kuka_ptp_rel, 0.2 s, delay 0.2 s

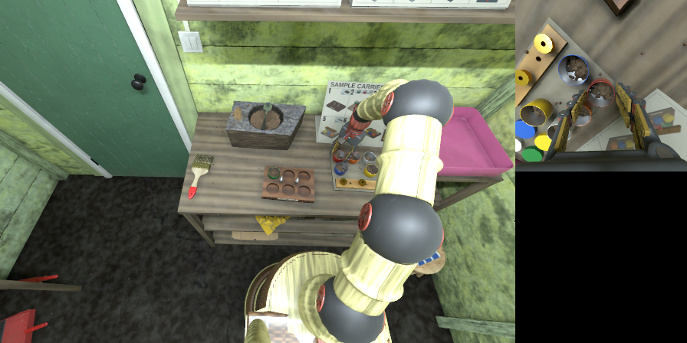R joints 17 34 31 74 1 40 28, 659 -186 850, 1 0 -100, 71 70 1, 64. Torso joints 244. Base. Head 2 60. Camera 47 191 1719, 50 2 -87, 3 -100 0

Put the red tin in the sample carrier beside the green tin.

GRIP(39.7)
